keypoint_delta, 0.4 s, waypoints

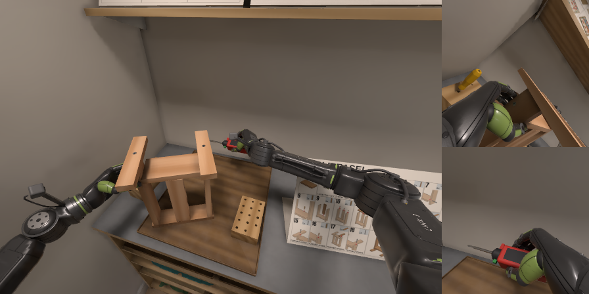R 62 459 607, -45 76 47, 32 -36 88, 36, tips 14 21 124, 21 71 125, 5 72 126, -12 72 121, -27 72 109. L -242 387 361, 98 0 21, 21 2 -98, 53, tips 15 -13 124, 22 -82 125, 4 -82 126, -12 -82 122, -27 -77 109. Base. Head -13 38. Camera 640, 0 61 79, 100 0 0

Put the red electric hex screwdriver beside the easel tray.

R481568514500491516498506488t501541484i500482495m500489496r500493498l501497500 L500500500496500514502500485t505448480i499531492m500518496r500507500l500500500 B500500500
